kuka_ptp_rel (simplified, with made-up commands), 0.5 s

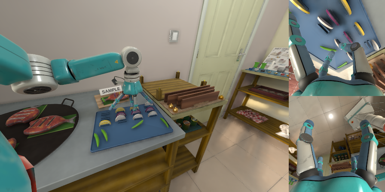R joints 89 102 -56 123 122 -104 -42, 302 -379 423, 0 0 -100, 0 100 0, 126, tips 0 -73 123, 72 0 123, 0 72 123, -72 0 123. L joints 26 48 -25 101 -126 102 94, 425 359 72, -1 1 -100, 49 87 0, 18, tips 0 15 123, 96 0 108, 0 -16 123, -90 0 114. Torso joints 530. Base. Head 40 27. Camera 146 59 334, 68 57 -45, 64 -77 0

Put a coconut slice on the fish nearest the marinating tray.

R: PTP_REL {A1 -0.04, A2 -0.01, A3 -0.03, A4 -0.06, A5 -0.04, A6 0.01, A7 -0.08}
L: PTP_REL {A1 1.92, A2 -2.24, A3 -2.64, A4 -3.19, A5 -1.32, A6 -1.49, A7 -2.48}
L: GRIP(18.5)
